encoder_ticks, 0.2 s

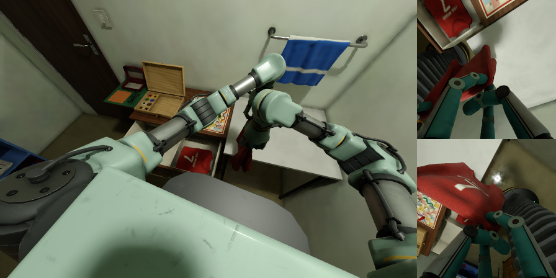R joints 68 16 -74 113 116 -134 -50, 436 -20 456, 12 1 -99, -98 -14 -12, 16, tips 0 28 101, 10 1 144, -10 0 144. L joints 65 -3 -45 62 102 -148 -67, 586 2 458, 0 1 -100, 99 14 0, 16, tips 0 -28 102, 9 -2 144, -10 0 143. Torso joints 505. Base. Head 22 56. Camera 94 26 946, 51 21 -83, 37 -93 0
2822,2233,1211,3330,3367,519,1484,16,0,28,101,10,1,144,-10,0,144,2783,2009,1538,2758,3204,365,1282,16,0,-28,102,9,-2,144,-10,0,143,505,0,0,2048,2297,2685

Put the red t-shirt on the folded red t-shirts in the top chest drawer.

2816,2233,1212,3329,3361,519,1481,1,0,28,102,-2,-2,138,2,-1,138,2779,2008,1540,2757,3197,369,1276,0,0,-28,102,-2,1,138,2,1,138,505,0,0,2048,2297,2685
